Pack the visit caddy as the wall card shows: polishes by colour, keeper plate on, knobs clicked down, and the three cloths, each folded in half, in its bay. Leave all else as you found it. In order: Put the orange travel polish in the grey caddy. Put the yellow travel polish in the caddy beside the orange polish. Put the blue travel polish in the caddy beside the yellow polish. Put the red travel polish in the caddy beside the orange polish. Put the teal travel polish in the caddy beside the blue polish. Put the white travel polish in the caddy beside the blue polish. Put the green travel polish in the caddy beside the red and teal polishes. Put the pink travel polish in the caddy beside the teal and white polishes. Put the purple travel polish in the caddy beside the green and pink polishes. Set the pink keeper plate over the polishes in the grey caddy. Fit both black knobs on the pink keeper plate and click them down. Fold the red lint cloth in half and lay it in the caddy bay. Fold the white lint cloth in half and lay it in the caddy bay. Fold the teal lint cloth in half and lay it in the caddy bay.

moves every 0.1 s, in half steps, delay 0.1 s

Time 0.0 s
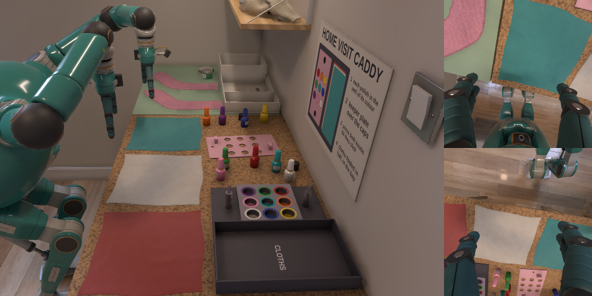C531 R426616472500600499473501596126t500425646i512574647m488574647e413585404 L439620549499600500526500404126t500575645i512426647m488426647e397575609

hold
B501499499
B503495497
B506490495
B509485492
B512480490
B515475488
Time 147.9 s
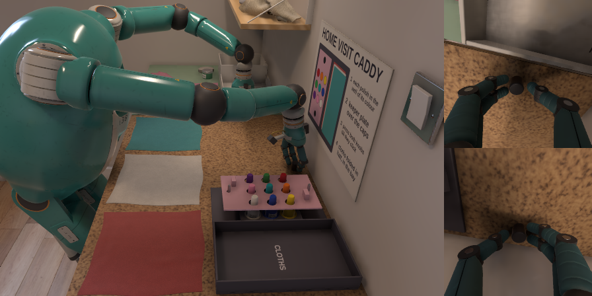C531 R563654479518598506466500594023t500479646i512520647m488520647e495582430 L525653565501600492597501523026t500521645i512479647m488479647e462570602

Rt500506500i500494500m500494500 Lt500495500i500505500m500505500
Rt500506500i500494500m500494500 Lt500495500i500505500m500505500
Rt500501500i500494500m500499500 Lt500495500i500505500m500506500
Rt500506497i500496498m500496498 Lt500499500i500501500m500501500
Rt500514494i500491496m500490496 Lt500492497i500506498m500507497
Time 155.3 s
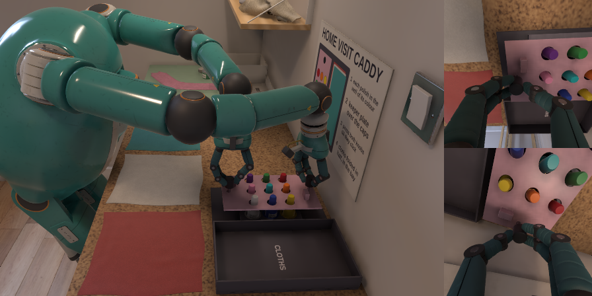C531 R562635433514599508452499588011t500486645i512514646m488514646e490572391 L510634431499599490600501497013t500515645i512486646m488484646e481569505

R500508500e501496502 L500508500
R500508500 L500508500
R502506499 L500506500
R500508500 L499508498
R500506500 L501508497
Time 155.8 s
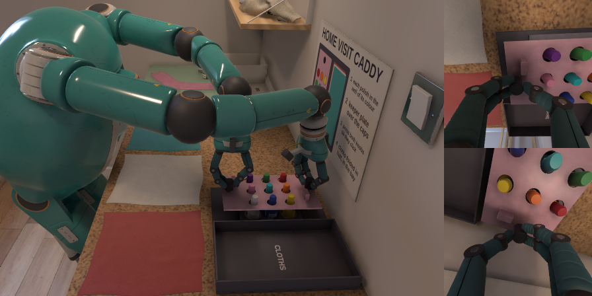C531 R562637433514599508452499588011t500486645i512514646m488514646e490572391 L510636431499599490600501497013t500515645i512486646m488484646e481570504

R500506500 L500508500
R500508500 L500506500t500476488i500518492m500521491
R500508500 L499506498
R500508500 L499506498t500479490i500516493m500519492
R500508500 L499506498t500477489i500517493m500520491
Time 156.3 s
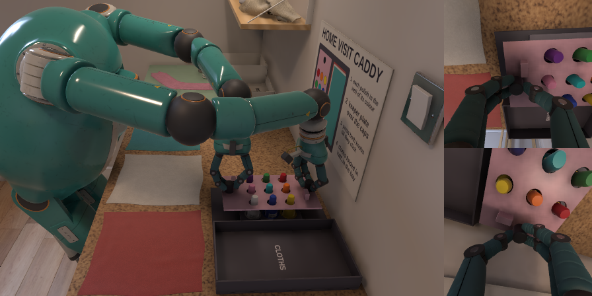C531 R562638433514599508452499588011t500486645i512514646m488514646e490572391 L510638431499599489600501497013t500515645i512486646m488484646e480571504

Lt500474487i500519492m500523490
R500500500 L500500500t500470483i500522489m500526487
hold
hold
hold
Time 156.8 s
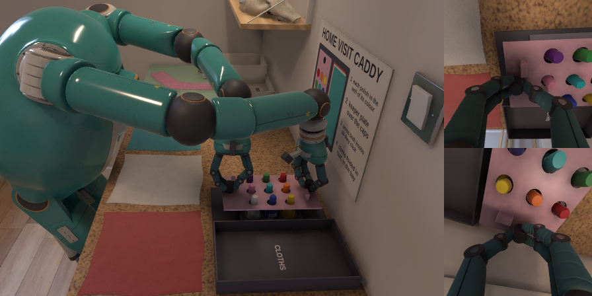C531 R562638433514599508452499588011t500486645i512514646m488514646e490572391 L510638431498599490600501497012t500515644i512486646m488484646e481571504

hold
hold
R501504502 Lt500475487i500518492m500523490
R501510502 Lt500479490i500515494m500519492
R500514500
R500518500
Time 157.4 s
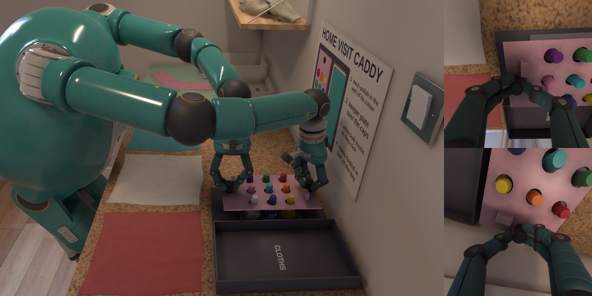C531 R562639433514599509452499588010t500486645i512514646m488514646e490573391 L510638431499599489600501497013t500515645i512486646m488484646e481570504

R500522500
R500524500 Lt500476487i500517492m500522490
R500526500t500531482i500475488 Lt500473485i500520491m500524489
Lt500470483i500522489m500526487
hold
R501526502 Li500522490
hold
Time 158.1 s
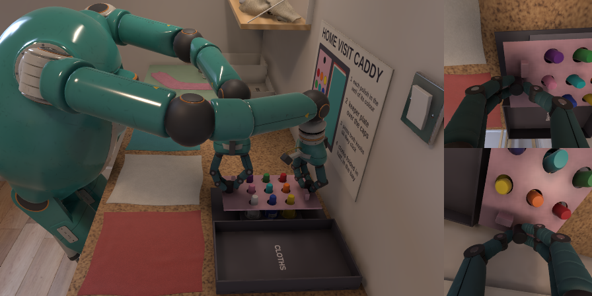C531 R562639433514599509452499588010t500486645i512514646m488514646e490573391 L510638431499599489600501497012t500515645i512487646m488485646e481571504

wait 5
L501504497
L501508497
L499514498
L500518500
L500518500
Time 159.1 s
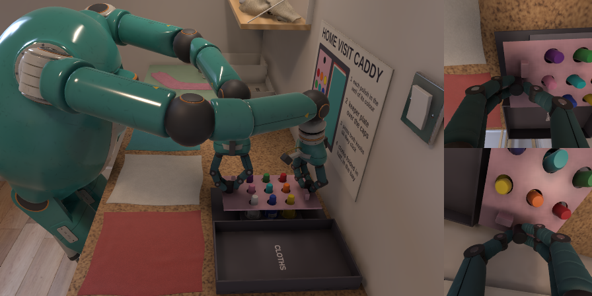C531 R562639433514599509452499588010t500486645i512514646m488514646e490573391 L510638431499599489600501497012t500515644i512487646m488485646e480571504

R503526501501500502500 L500520500
L500522500
hold
L501522497
hold
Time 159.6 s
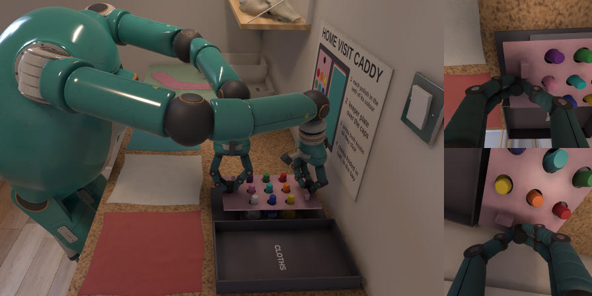C531 R562639433514599509452499588010t500486645i512514646m488514646e490573391 L510638431499599489600501497012t500515644i512487645m488485646e480571504

L499522498
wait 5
L499524498
L499528498
L500532500
hold
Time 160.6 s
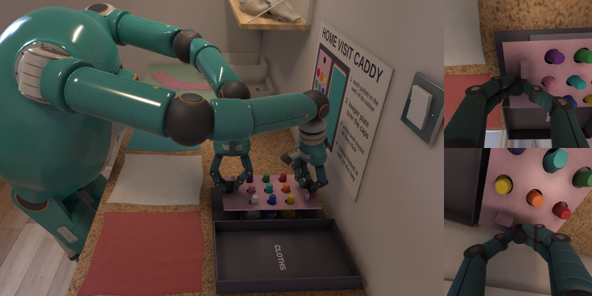C531 R562639433514599509452499588010t500486645i512514646m488514646e490573391 L510638431499599489600501497012t500514644i512487645m488485646e481571505

L499532498i500522489m500525489
hold
L499534498
hold
L499534498
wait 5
R501524502 L499530498
R501520502 L499528498
R503518501 L499524498
R503516501 L499520498
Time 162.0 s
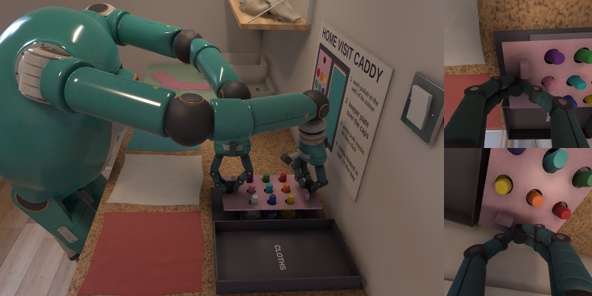C531 R562639433514599509452499588010t500486645i512514646m488514646e490573391 L510639431499599489600501497012t500514644i512486645m488484646e481571504

R501514502 L499516498
R501512502 L499514498
hold
L497514499
hold
hold
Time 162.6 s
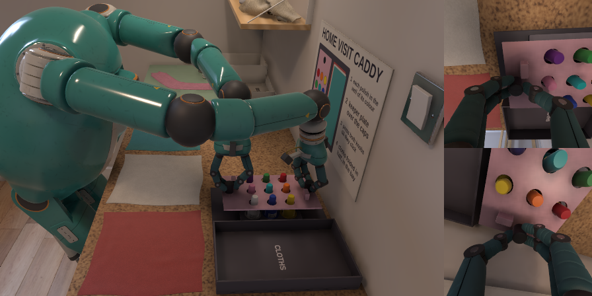C531 R562639433514599509452499588010t500486645i512514646m488514646e490573391 L510638431499599489600501497012t500514644i512486645m488484646e481571505

hold
R501508502 L499510498
R501506502 L499506498
hold
R501506502
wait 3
R501502502 L497504499
R501498502 L497500499
hold
hold
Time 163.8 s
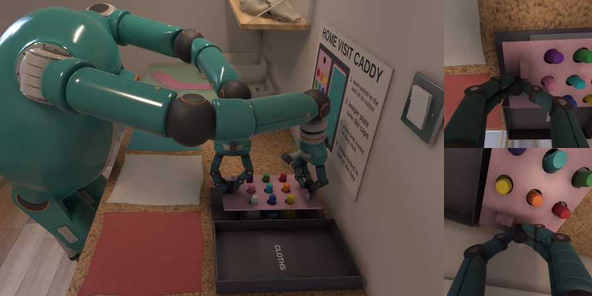C531 R562639433513599509452499588011t500486645i512514646m488514646e490573391 L510638431499599490600501497012t500514644i512486645m488484646e481571505

hold
hold
hold
R500500500
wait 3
Rt500519491i500484494m500484494 Lt500481491i500514494m500516493
Rt500503499i500497499m500497499 Lt500497499i500503499m500503499
Rt500499500i500501500m500501500 Lt500501500i500499500m500499500
Rt500498500i500502500m500502500 Lt500502500i500497500m500498500
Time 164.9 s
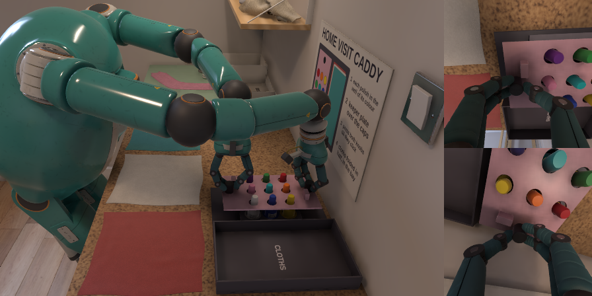C531 R562638433514599509452499588015t500484645i512516647m488516647e490573391 L510638431499599489600501497016t500517645i512485646m488483646e481571505

Rt500498499i500503499m500503499 Lt500502499i500497500m500497500
Rt500496500i500505500m500504500 Lm500497500
Rt500495500i500505500m500505500 Li500498500
Rt500496500m500503500
Rt500498500
